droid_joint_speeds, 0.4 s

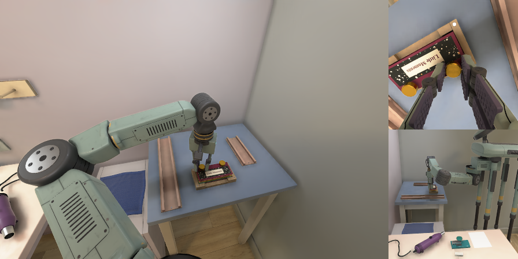R joints -44 100 73 124 72 98 125, 581 -129 60, -1 0 -100, 46 89 0, 25. Torso joints 555. Base. Camera 241 -20 499, 78 -18 -60, -23 -97 0

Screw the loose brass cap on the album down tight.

[0.00, 0.00, 0.00, 0.00, 0.00, 0.00, 0.00, 0.70, 0.000, 0.000, 0.000, 0.000]
